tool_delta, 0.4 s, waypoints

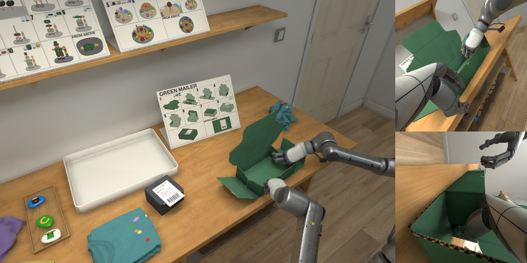R 365 932 959, -53 60 60, -75 -1 -66, 0, tips 17 41 133, 25 55 135, 7 55 135, -11 54 131. L 291 894 692, -1 98 20, 6 20 -98, 36, tips 14 -24 134, 25 -77 135, 7 -77 135, -11 -77 132. Base. Camera 1780, -1 62 78, 100 2 0

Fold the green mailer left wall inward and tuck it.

R504500503500497500500t495522491i498489495m500494497r500496498 L397557483504508533501t500500500i500500500m500499499r500500500 B500500500
